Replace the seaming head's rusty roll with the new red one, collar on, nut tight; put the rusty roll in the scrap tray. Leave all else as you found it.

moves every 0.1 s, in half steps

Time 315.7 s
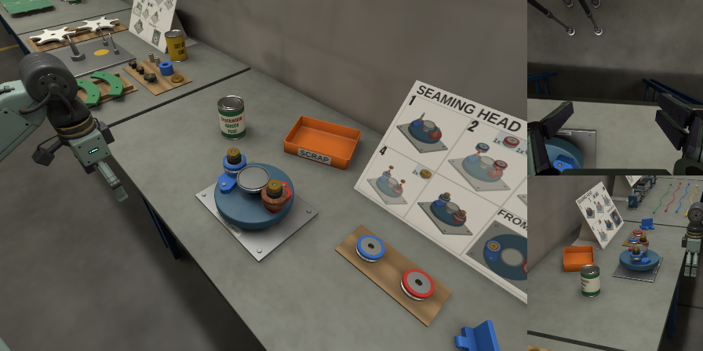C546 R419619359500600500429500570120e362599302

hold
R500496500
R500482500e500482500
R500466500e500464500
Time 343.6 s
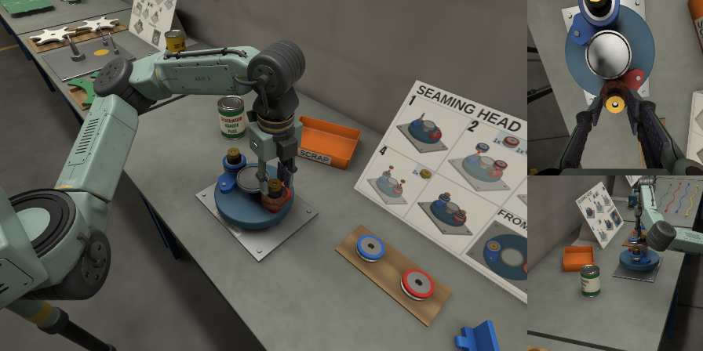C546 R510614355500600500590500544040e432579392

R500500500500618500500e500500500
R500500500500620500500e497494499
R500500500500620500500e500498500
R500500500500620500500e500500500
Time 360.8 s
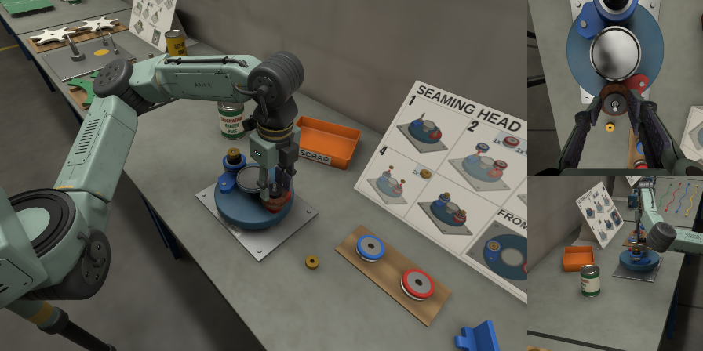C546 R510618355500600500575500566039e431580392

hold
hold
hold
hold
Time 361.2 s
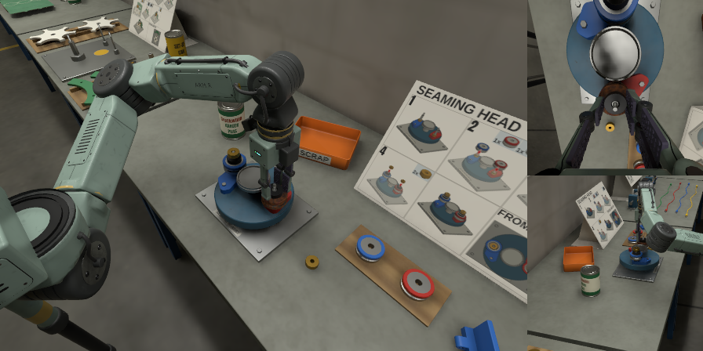C546 R510618355500600500575500567034e431580392

hold
hold
hold
hold
R500484500
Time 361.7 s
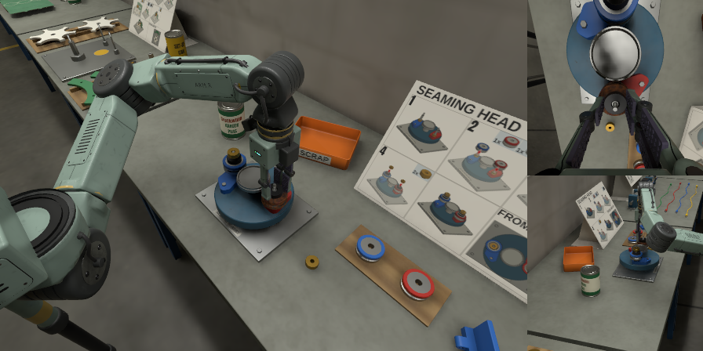C546 R510618355500600500575500567034e431580392

R500468500
R500454500
R499448498
R501440491e508468486
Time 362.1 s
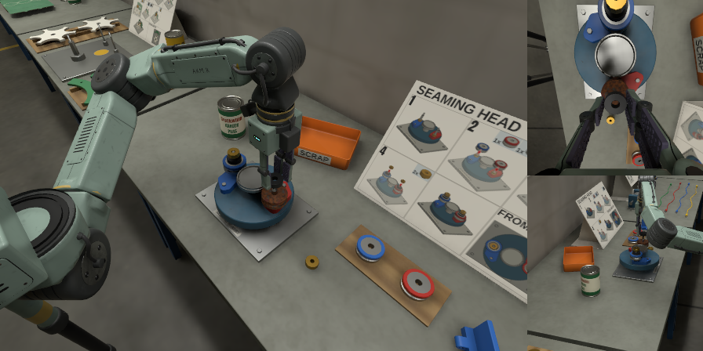C546 R510609355500600500575500567034e432577391

R504434481e512460482
R505448464e521464481
R508476443e526474484
R512520425e532488488
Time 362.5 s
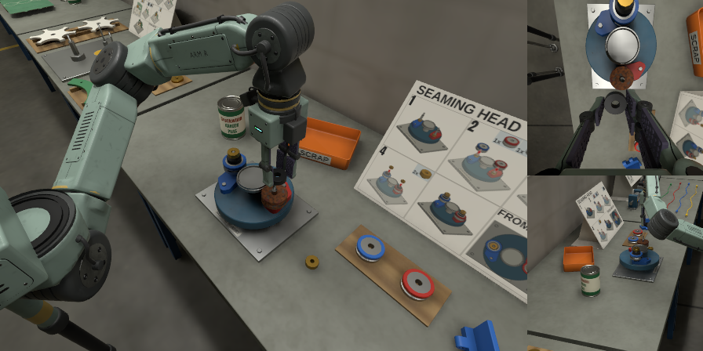C546 R511600346500600501575499567034e436569387

R513552411e539498491
R513578407e545508495
R513592411497500499500e548514496
R511606418
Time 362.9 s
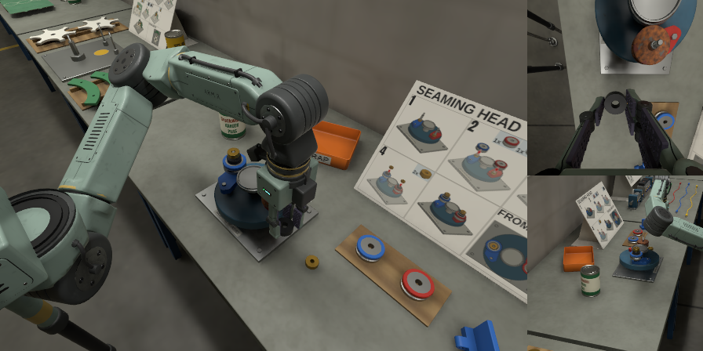C546 R514614329500600501575500567034e446570385

R510610427e563556503
R508610439e563566503
R506604450
R503582469
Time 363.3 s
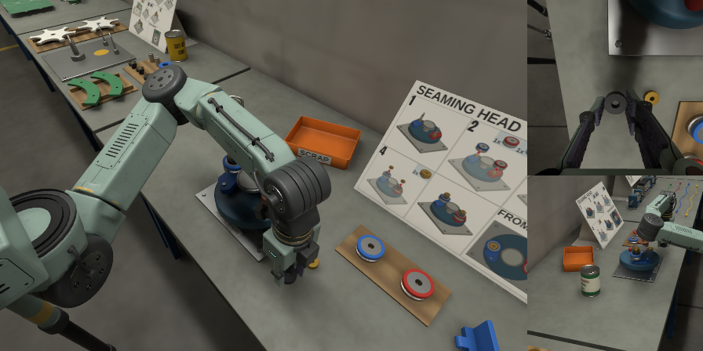C546 R516639315500600500575500567034e458580385

R501558485
R500538496
R500522500
R501510502
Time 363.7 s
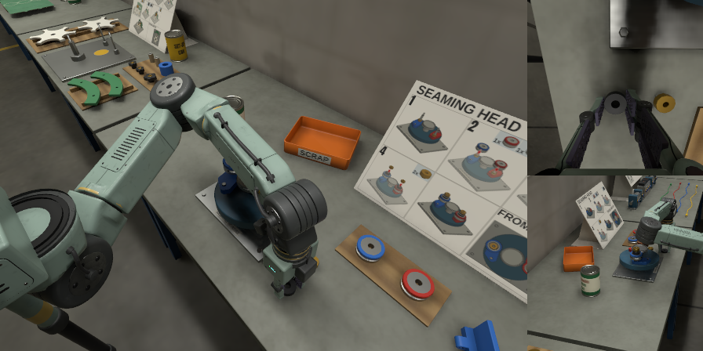C546 R516646314500600500575500567034e460585385

hold
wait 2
R500502500500500500519
hold
hold
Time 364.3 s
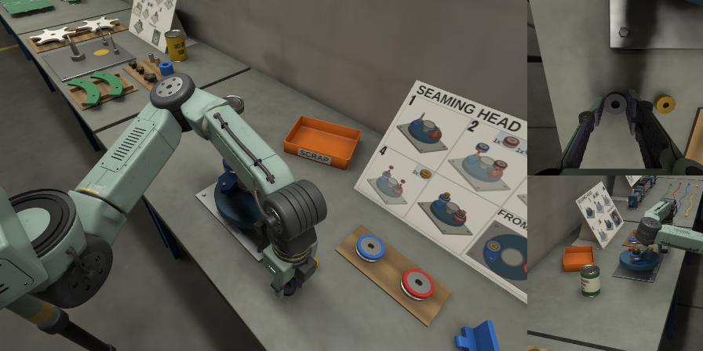C546 R516646314500600500575500567038e460585386

hold
hold
hold
R500496500
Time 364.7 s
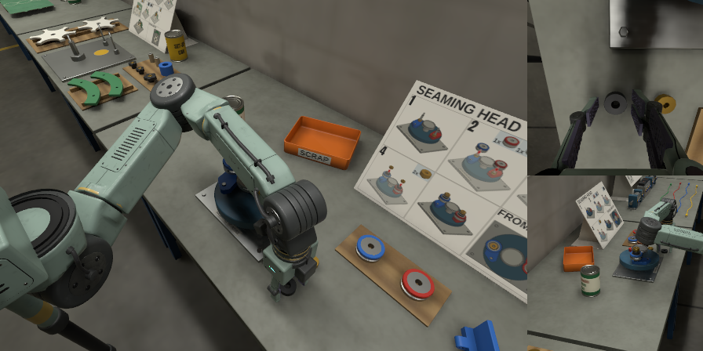C546 R516646314500600500575500567053e460585386

R500482500
R500464504500500500503e489480500
R498446522e475474503
R494430541500500500506e461476509
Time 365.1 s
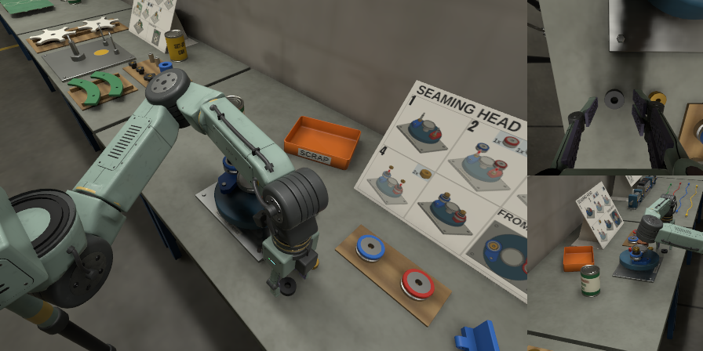C546 R516639316500600500575500567056e458582386

R492418557e450478511
R491408570501500502506e446476510
R489406577e444478511
R489410582500500500506e447482508
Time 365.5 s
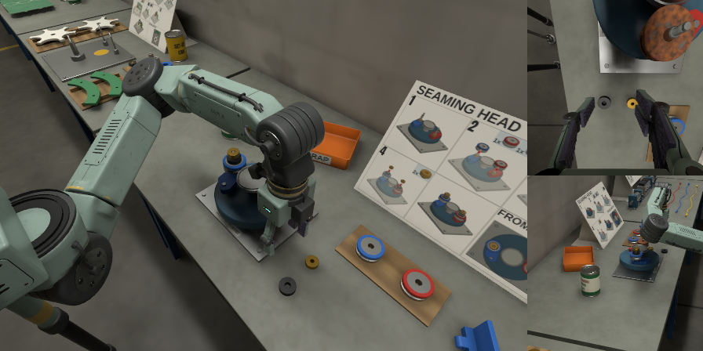C546 R514621329500600500575500567065e447577388

R489420588e449486507
R487436589501500502503
R489466577
R491498566503500501503e465508509
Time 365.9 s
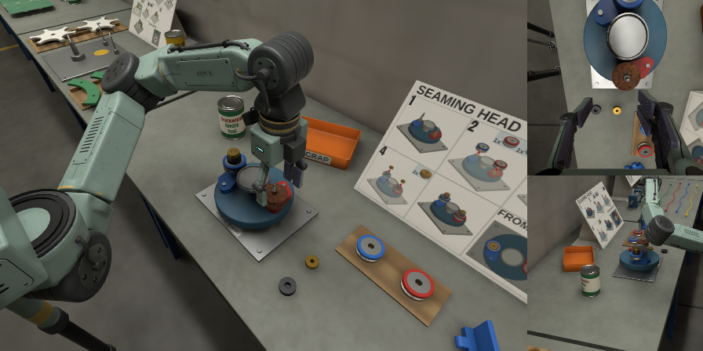C546 R511607347500600499575500566071e437576390

R495534549e464500506
R496558534e464502506
R496564517e477514507
R498556507e488522509
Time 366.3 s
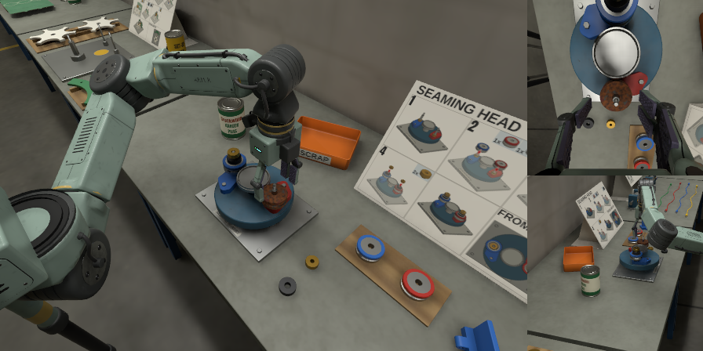C546 R510617355500600500575500566074e430578391

R501542502
R501524502500500500472
R500512500
hold
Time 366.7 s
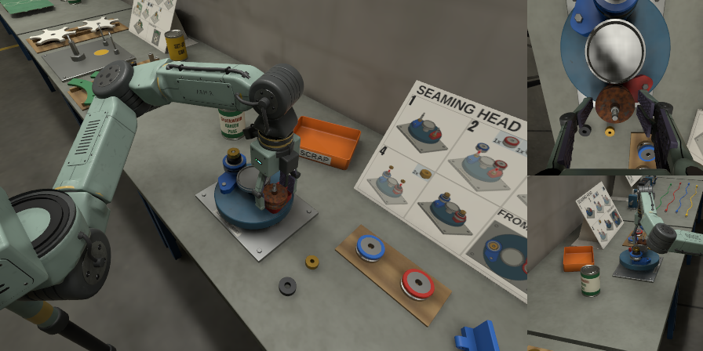C546 R510623355500600500575500566067e430581392

hold
hold
hold
hold
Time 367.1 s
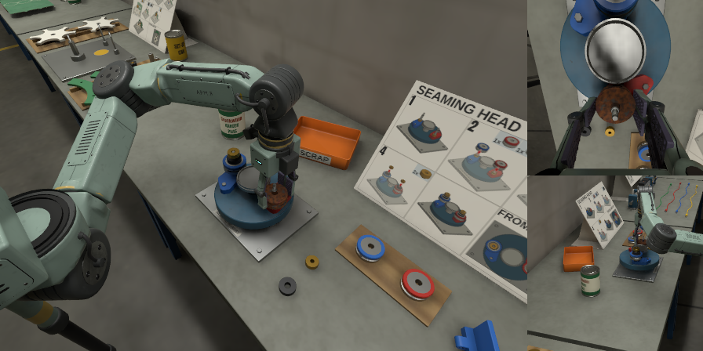C546 R510623355500600500575500566057e430581392

hold
hold
hold
R500484500
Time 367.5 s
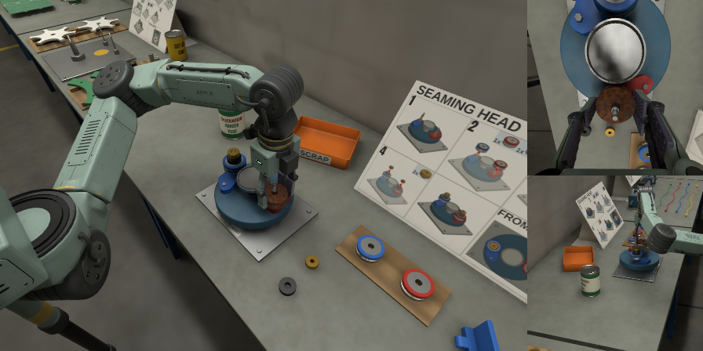C546 R510623355500600500575500566056e430581392

R500466500
R500450500
R500448500e501472491
R500446500e500470489
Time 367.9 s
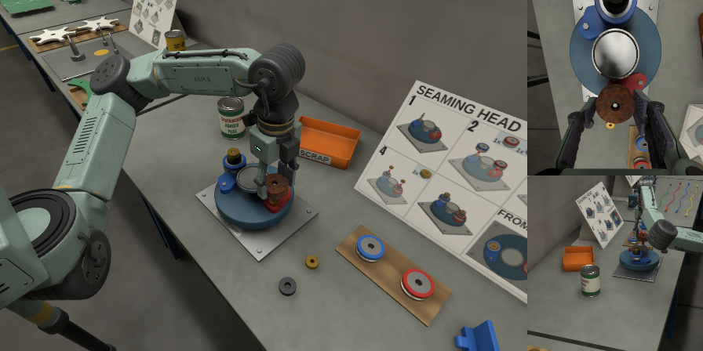C546 R510614355500600500575500566056e431578391

R500440500e502470489
R502426506e508468486
R507416512e511464483
R515414528e516464481
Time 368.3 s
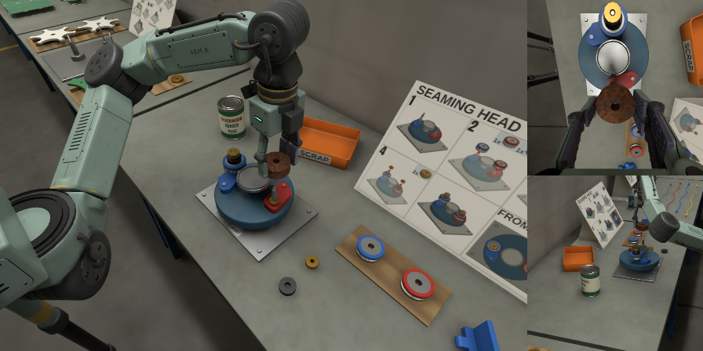C546 R511599357500600500575500566056e432571388

R527418547e522468481
R538440569e529482487
R546468585e533496491
R552496596e535506495
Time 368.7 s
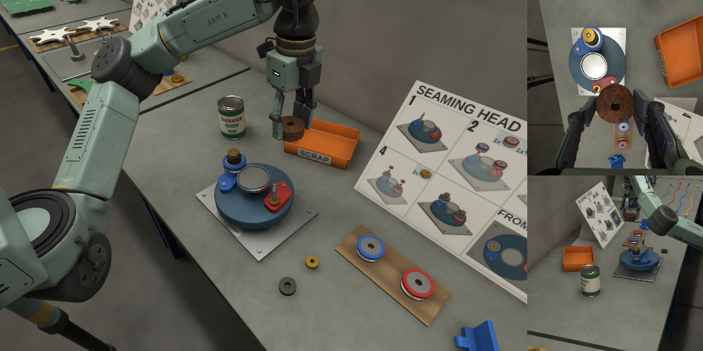C546 R519588372499600499575501566056e438567385

R552516596e536516499
R550532594e535522501
R548544591e535524501
R547552587
